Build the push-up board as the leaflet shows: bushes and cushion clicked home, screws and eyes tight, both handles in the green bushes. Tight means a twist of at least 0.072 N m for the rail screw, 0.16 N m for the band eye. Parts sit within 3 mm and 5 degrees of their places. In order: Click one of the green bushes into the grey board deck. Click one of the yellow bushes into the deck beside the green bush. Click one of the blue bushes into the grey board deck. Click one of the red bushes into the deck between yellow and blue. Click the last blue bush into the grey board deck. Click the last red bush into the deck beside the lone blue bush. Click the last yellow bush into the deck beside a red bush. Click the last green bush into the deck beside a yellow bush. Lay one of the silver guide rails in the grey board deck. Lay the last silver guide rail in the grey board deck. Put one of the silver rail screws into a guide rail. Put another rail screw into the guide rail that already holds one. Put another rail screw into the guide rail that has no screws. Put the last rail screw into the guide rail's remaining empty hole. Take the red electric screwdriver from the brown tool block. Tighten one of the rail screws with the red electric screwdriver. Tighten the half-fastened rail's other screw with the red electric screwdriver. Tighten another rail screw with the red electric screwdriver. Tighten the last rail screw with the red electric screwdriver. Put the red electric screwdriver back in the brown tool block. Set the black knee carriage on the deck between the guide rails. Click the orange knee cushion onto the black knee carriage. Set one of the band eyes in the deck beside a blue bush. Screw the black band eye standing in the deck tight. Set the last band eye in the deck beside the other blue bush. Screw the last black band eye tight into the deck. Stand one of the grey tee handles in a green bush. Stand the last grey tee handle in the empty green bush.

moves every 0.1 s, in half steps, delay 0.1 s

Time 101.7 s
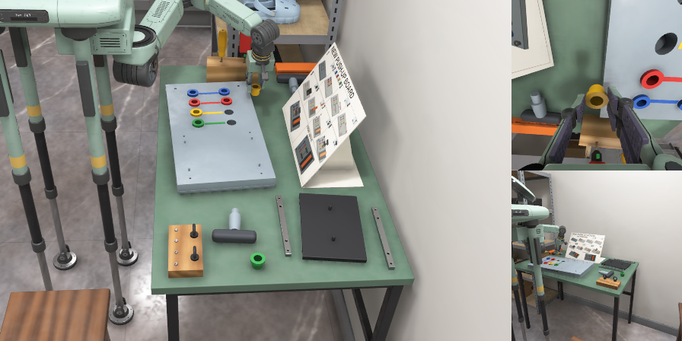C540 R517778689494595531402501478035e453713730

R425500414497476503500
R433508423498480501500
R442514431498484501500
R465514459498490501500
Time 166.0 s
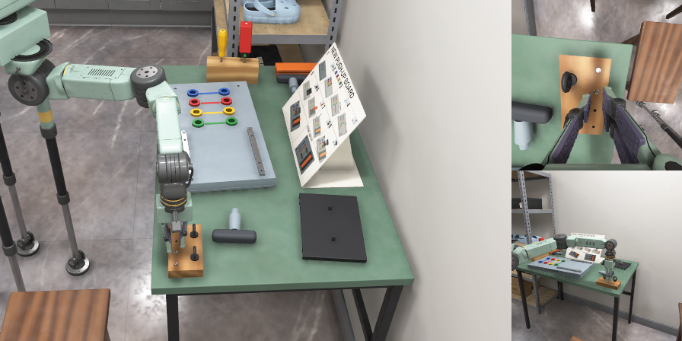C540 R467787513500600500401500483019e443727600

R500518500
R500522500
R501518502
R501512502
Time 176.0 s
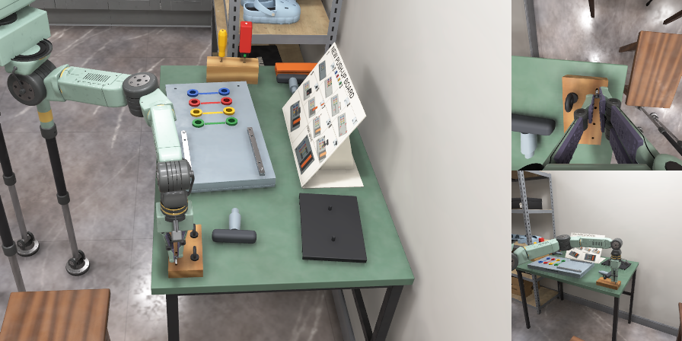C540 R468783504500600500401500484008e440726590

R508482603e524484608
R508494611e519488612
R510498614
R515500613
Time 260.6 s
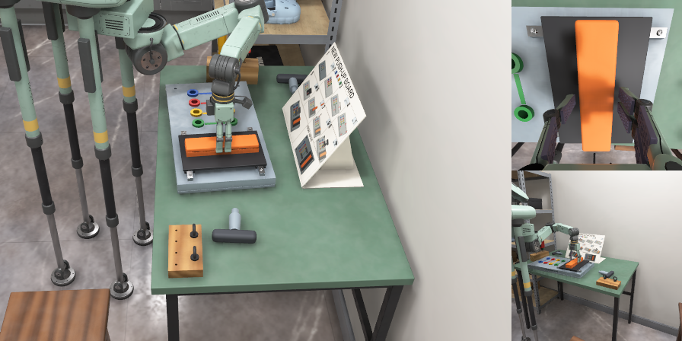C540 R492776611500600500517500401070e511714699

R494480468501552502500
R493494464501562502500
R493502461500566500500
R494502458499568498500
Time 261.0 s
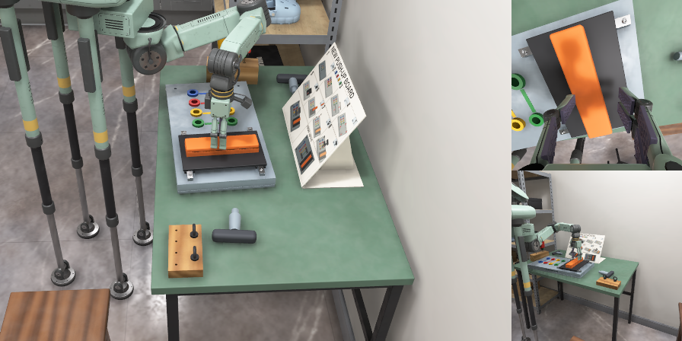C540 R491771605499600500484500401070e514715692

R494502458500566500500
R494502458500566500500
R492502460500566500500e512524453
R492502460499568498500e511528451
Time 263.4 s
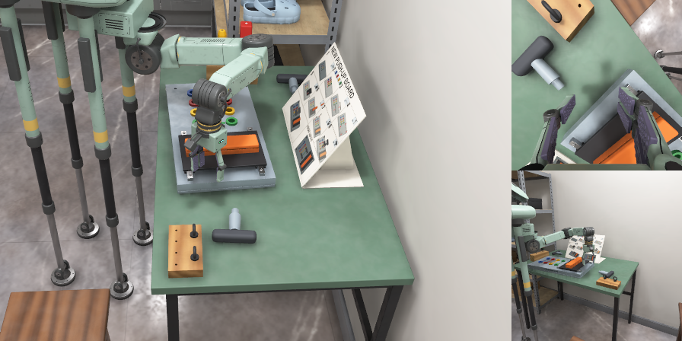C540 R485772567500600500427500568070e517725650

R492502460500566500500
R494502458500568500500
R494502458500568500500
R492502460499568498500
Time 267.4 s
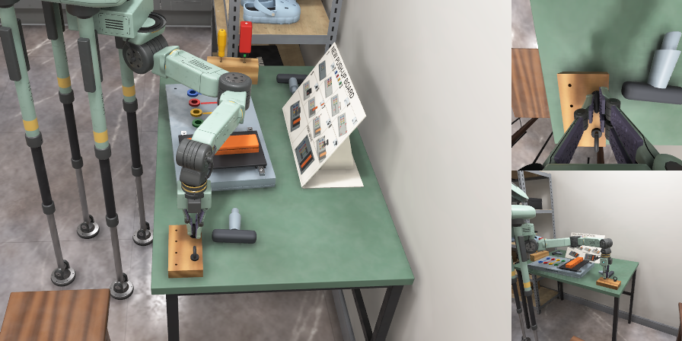C540 R477788527499600500600501509008e500738614

R500496500
R500476500
R501454504500498500500
R507440520502484499500
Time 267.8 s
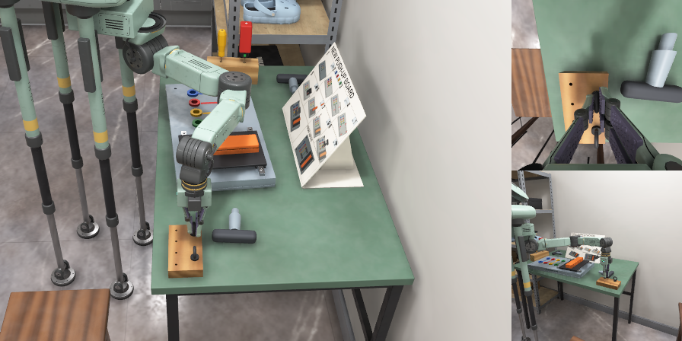C540 R477785527499600499600501509007e500737614

R514440541502468499500
R522450563500452500500
R526462575500442500500e542462574
R529470580501436502500e539458577
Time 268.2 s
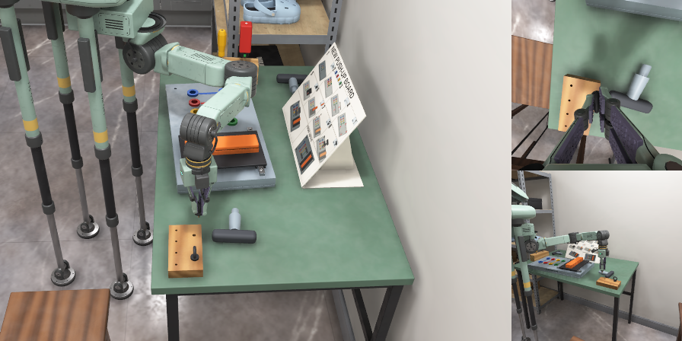C540 R481774536500600499594500534007e504731620

R527470582501436502500
R527468582501436502500
R527468582501436502500
R528468583503434503500
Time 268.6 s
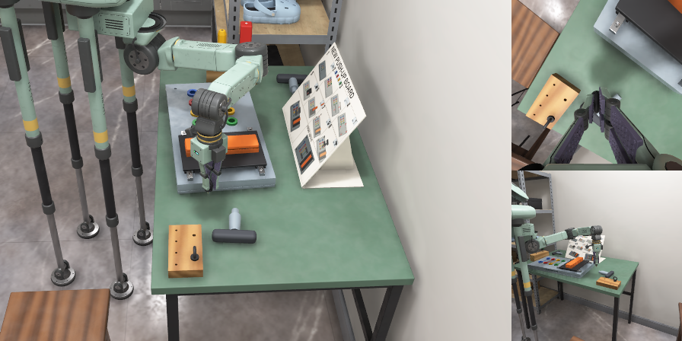C540 R486768553501600499569501572007e512724637

R530468585501434502500
R528470583501436502500
R526468580503436500500
R527468582503434500500
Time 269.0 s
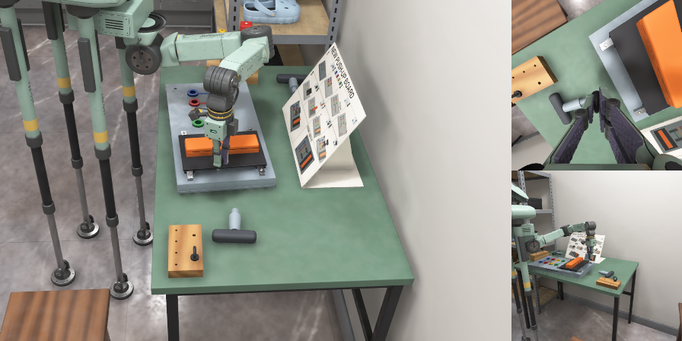C540 R492762570500600499530501595007e516719654

R528468583501434502500
R528468583501434502500
R528468583501434502500
R529468580501436502500
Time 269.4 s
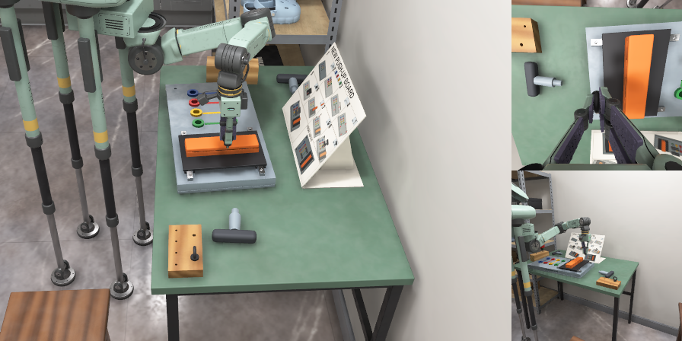C540 R498755587500600499484501599007e516714672

R528468583501436502500
R528468583501436502500
R527468582503436500500
R529468580503436500500
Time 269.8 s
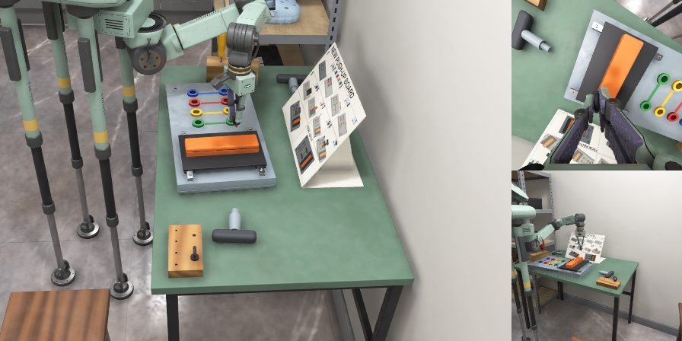C540 R504748604500600499441500581007e512709690

R528468583500436500500
R528468583500436500500e465494577
R527468582501436502500
R529470580501434502500
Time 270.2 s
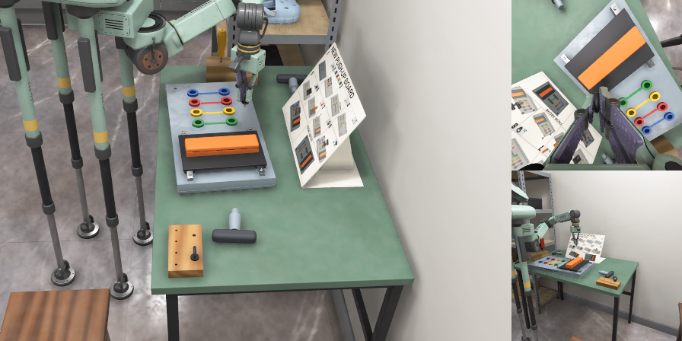C540 R509742621500600499412500547007e505705707

R530468582503436500500
R528468583502436499500
R527470582500436500500
R525478576501436502500
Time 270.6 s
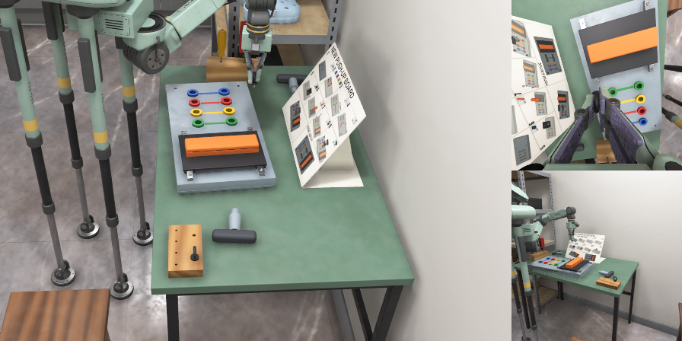C540 R515735638500600500400500502007e495701720

R524486569501440502500
R521504558503448500500
R517524548502462499500
R510544531502480499500
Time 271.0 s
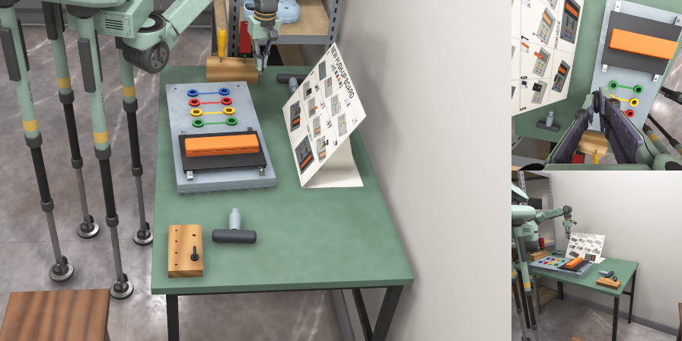C540 R520734651499600500407499463007e485699729

R507554518
R502538506
R501516502
hold
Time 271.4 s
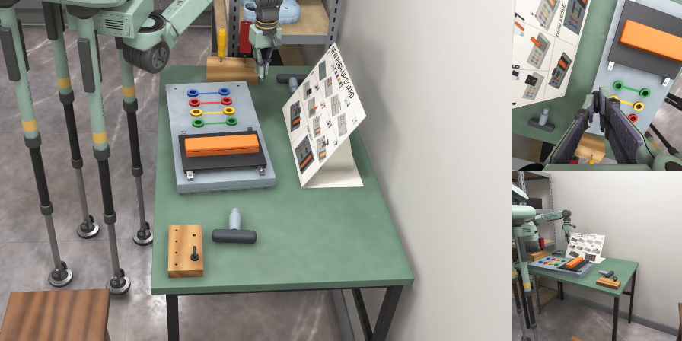C540 R521742655500600500410500457007e483702733

hold
B499498500
B494494500
B487487500
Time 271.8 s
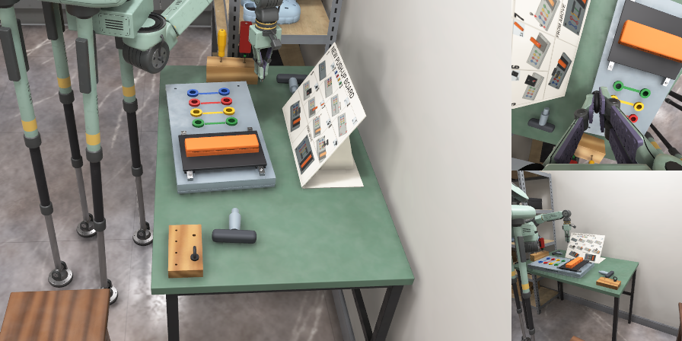C540 R521743655500600500409500458007e482702733

R496498498 B480480500
B474473500
B469468500
B465464499
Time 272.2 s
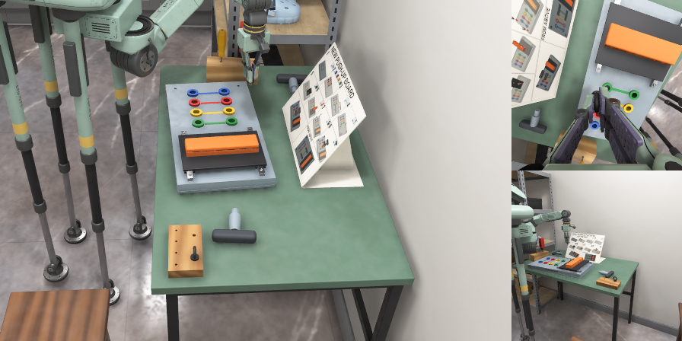C540 R511743647500600500409500458007e474702727

B461460499
B460458500
B459458500
B459458500
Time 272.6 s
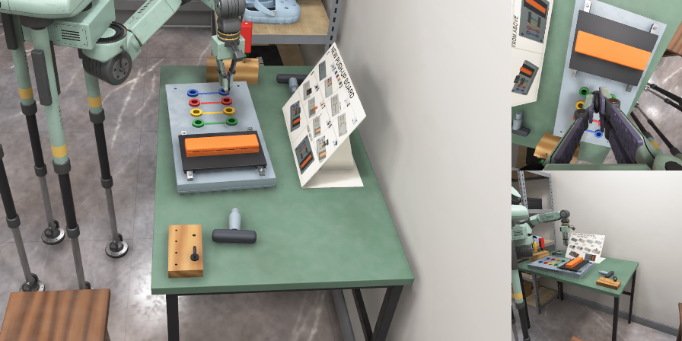C540 R492742633500600500409500458007e456702714

B459459499
B462461500
B465465500
B470469500
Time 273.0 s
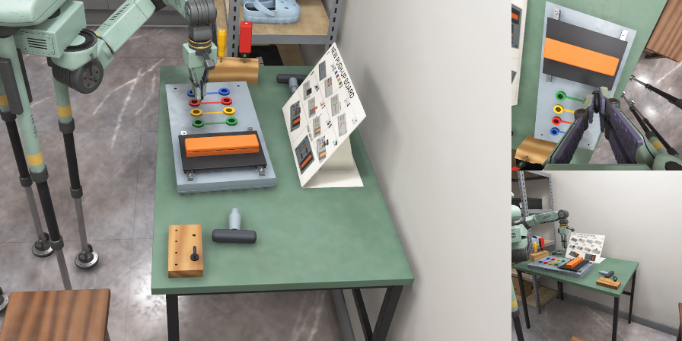C540 R473742620500600500409500458007e437702700

B476476499
B483482500
B490489500
hold
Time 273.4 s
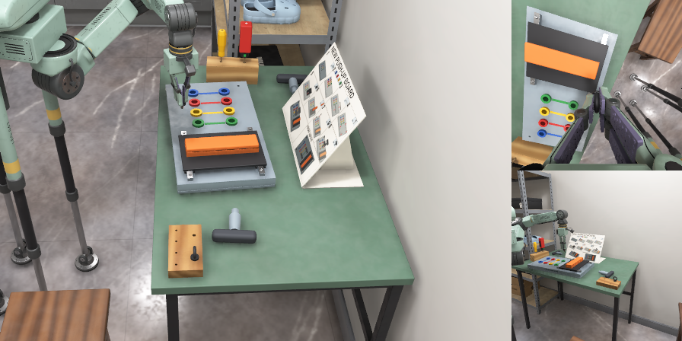C540 R462742612500600501409500458007e425702692

hold
hold
hold
hold
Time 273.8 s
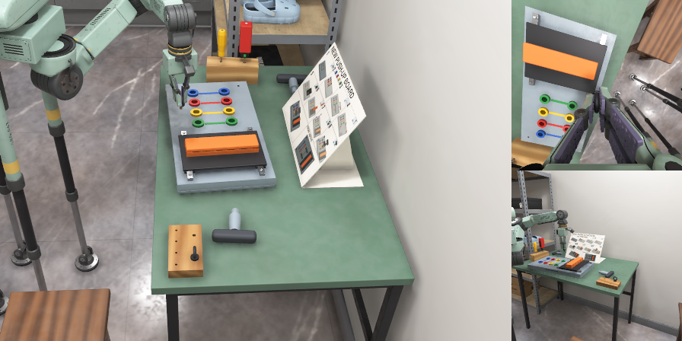C540 R462743612500600500409500458007e424702691

R496510527500474500500
R492522556500448500500
R490528572500436500500
R490526569500436500500
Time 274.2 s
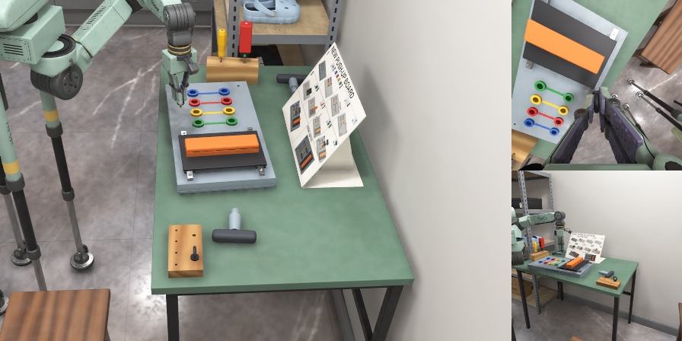C540 R461745619500600500421500438007e419702694

R489526567500436500500
R490526566500434500500e451526538
R490526566500436500500e454530536
R492526565500434500500e448516528
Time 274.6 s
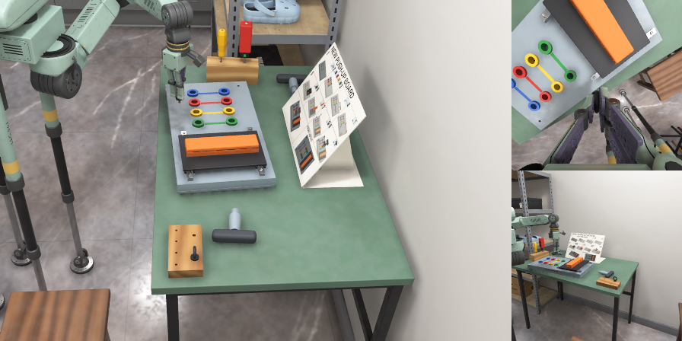C540 R459751633500600500458500409007e406704703

R491522560501436502500
R489522559501436502500
R492522559500436500500
R491524560500436500500e450514519
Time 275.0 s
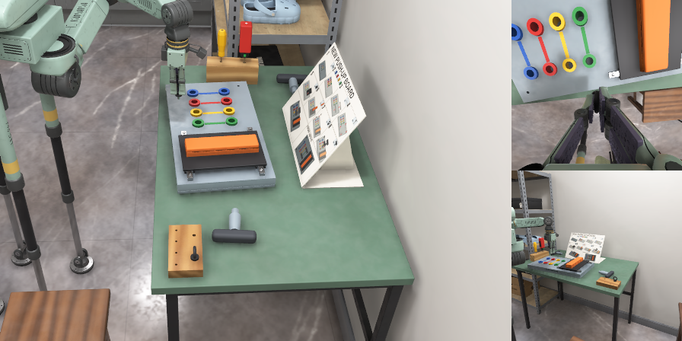C540 R457756645499600500503500400007e395705708

R489526567500436500500e454534523
R489530577500436500500e443530522
R489532583500436500500e438514513
R487532584503436500500e438504508
